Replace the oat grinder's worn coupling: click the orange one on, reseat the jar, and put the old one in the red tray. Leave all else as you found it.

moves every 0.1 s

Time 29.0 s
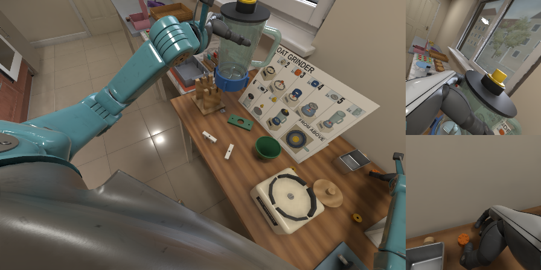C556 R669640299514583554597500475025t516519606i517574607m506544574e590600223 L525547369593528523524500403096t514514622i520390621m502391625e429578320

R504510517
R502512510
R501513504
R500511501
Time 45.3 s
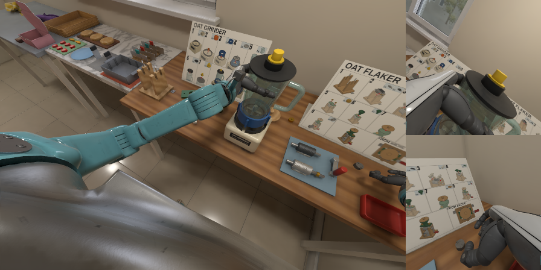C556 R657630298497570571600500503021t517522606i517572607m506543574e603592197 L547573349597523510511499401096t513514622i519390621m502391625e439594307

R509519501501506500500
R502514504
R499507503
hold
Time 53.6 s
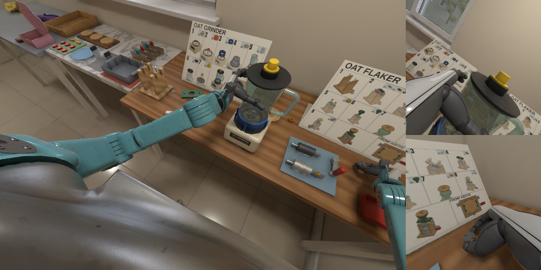C556 R658639309501569572600500499011t515528624i515565625m507544567e597597212 L542580348597523510511499401096t515537606i521370607m504369608e435597303

R497472486500503500500m500500497 L465497495
R493478470500506500500 L461496494e459490494
R489487456499510500500m500500497 L463496495e460488495
R487493450500512500500 L472497496e470489495
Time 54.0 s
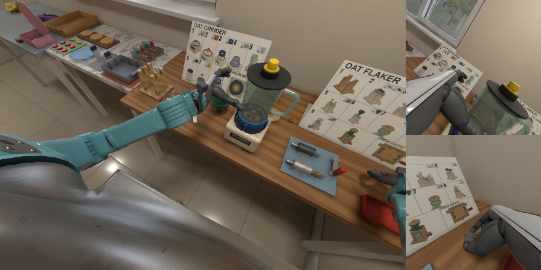C556 R655631295509570571599500488011t515528624i515565625m507544564e595598200 L526578346597523510511499401096t515537606i521370607m504369608e419593300

R487495448500512500500e479505458 L482498497e481493496
R488495447500512500500m500501499e478502459 L492499498e491496498
R488496449500512500500e476502463
R489500454500511500500e475501469
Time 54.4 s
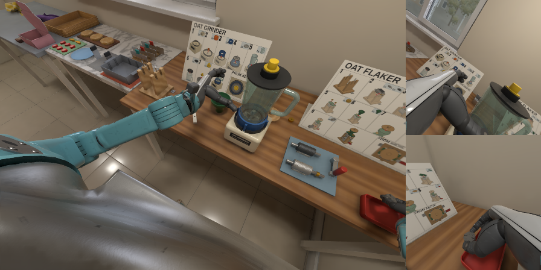C556 R650628273521569569596500471012t515528624i515565625m507545563e586600182 L523577346597523510511499401096t515537606i521370607m504369608e413591299

R491504463500509500500 L500500501
R495510478500505500500
R498514490
R499509497
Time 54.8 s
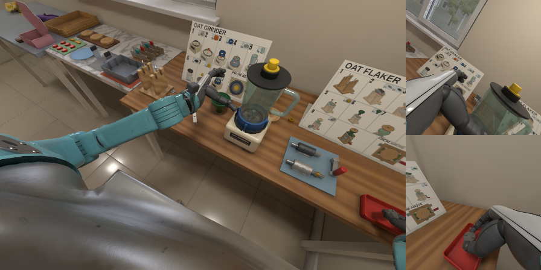C556 R648633264525569568594500465012t515528624i515565625m507545563e578600176 L523577346597523510511499401096t515537606i521370607m504369608e413591299

hold
hold
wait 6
L500501500
hold
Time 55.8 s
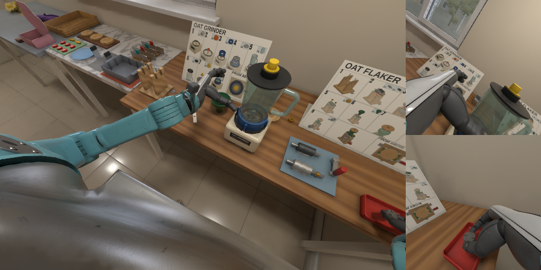C556 R648633264525569568594500465012t515528624i515565625m507545563e578601176 L523578346597523510511499401096t515537606i521370607m504369608e413591299

hold
R501501501
R505503504500501500500
R509506507
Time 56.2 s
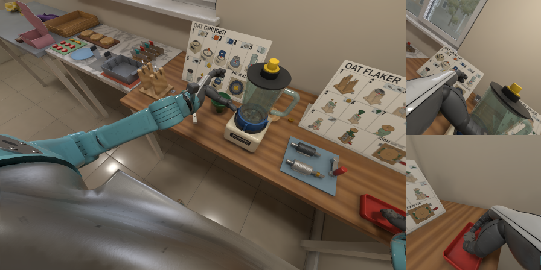C556 R649633265526569568594500465012t515528624i515565625m507545563e578601177 L523578346597523510511499401096t515537606i521370607m504369608e413591299

R511509509 L500500501
R510512510
R507514506499500500500
R503514503
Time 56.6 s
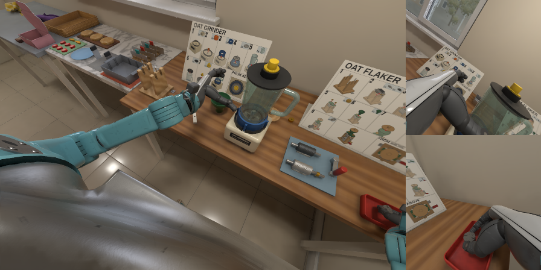C556 R653639268526570567594500465012t515528624i515565625m507545563e580602182 L523578346597523510511499401096t515537606i521370607m504369608e413591299

R501513501e500501503
R500512500
R500507499
R499503500
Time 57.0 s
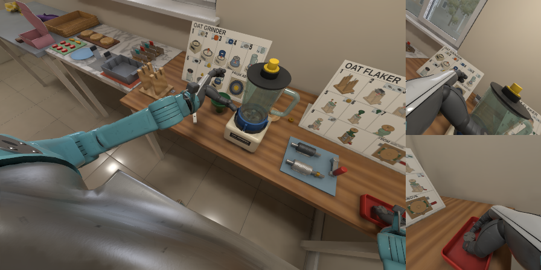C556 R653643268526570567594500465012t515528624i515565625m507545563e579603183 L523578346597523510511499401096t515537606i521370607m504369608e413591299

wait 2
Rt500512497i502488497
Rt500504499i501496499
Rt500499500i500501500
Rt500499500i500501500
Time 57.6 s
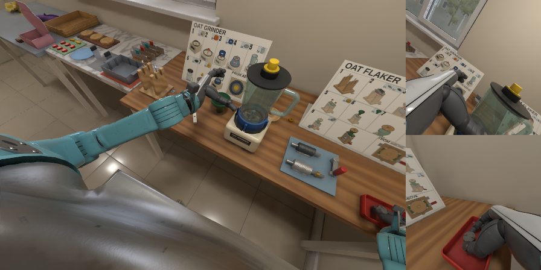C556 R653643268526570567594500465014t516527624i515567625m507545563e579603183 L523578346597523510511499401096t515537606i521370607m504369608e413591299

Rt500498500i500501500
Rt500498500i500502500
Rt500494500i500505500m500500502
Rt499494500i500506500m500499506
Rt499494500i500506500
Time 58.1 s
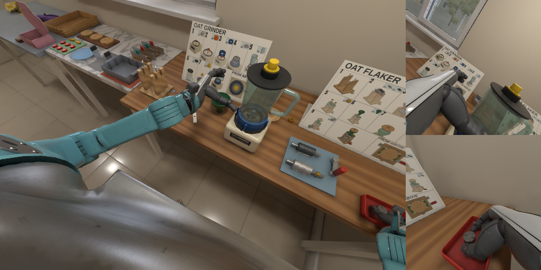C556 R653643268526570567594500465022t516521624i515572625m507544567e579603183 L523578346597523510511499401096t515537606i521370607m504369608e413591299

Rt499496500i500505500m500500506
R500499500t499497500i500501500m500500506
R500494500t499500500
R500488499t500508499i500493499m500500502
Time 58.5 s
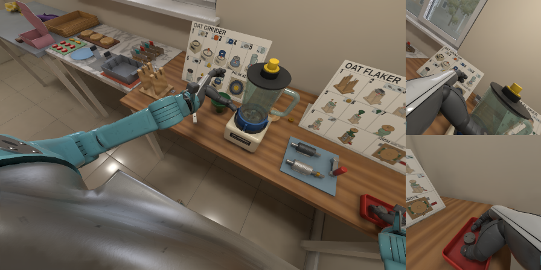C556 R653641268526570567593500464025t515519624i515574625m507544573e579603183 L523578346597523510511499401096t515537606i521370607m504369608e413591299

R500479498t501515498i501487498m500500497
R499470495t500499501i500500501m500500501
R495465485e506489479
R491466476e503486471
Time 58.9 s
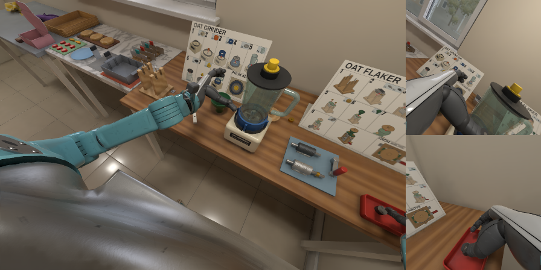C556 R651628264526570567593500464021t515522625i515572626m507543574e581600178 L523578346597523510511499401096t515537606i521370607m504369608e413591299

R491470475t500497500e499486471
R492475478e498487476
R494482483
R496488489
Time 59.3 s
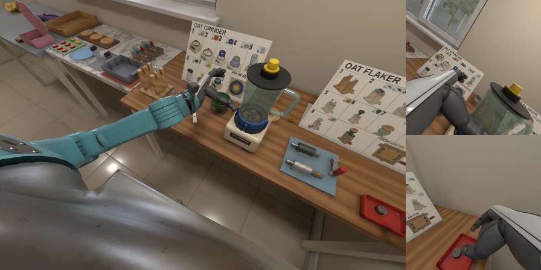C556 R648619255526570567593500465023t515520624i515573626m507543574e580595167 L523578346597523510511499401096t515537606i521370607m504369608e413591299

R498493495
hold
hold
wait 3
R501501499
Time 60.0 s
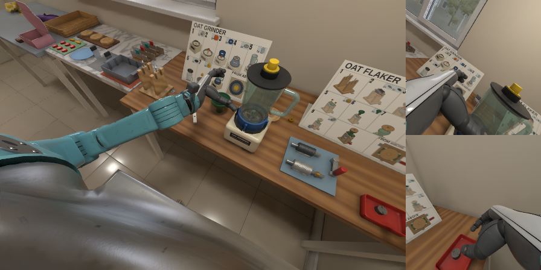C556 R648618254526570567594500465023t515520624i515573626m507544574e580594166 L523578346597523510511499401096t515537606i521370607m504369608e413591299

hold
hold
hold
hold
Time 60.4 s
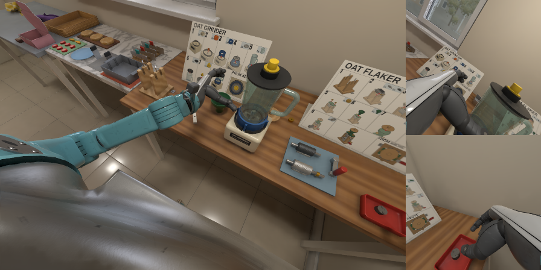C556 R648618254526570567594500465023t515520624i515573626m507543574e580594166 L523578346597523510511499401096t515537606i521370607m504369608e413591299

hold
hold
hold
hold
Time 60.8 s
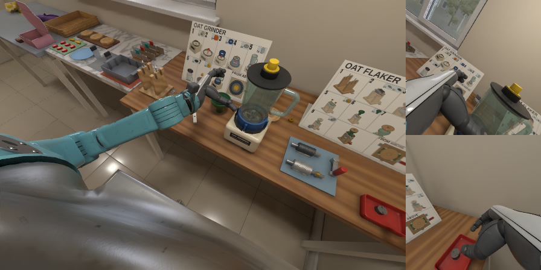C556 R648618254526570567594500465023t515520624i515573626m507544574e580594166 L523578346597523510511499401096t515537606i521370607m504369608e413591299

done
